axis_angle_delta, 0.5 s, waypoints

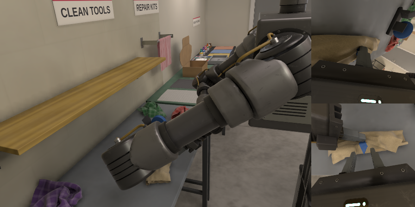R 411 -28 62, 70 11 -71, 15 -99 0, 40. L 478 -19 35, 12 -74 -66, 10 -65 75, 0. Base. Camera 128 759 637, 38 -84 -38, -92 -38 -8

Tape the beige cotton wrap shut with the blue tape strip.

right position: 0.0 0.0 0.0
left position: 0.0 0.1 0.2; rotation: 0.84 0.54 -0.03 0.6; gripper: 0.0
base: 0.0 0.0 0.0
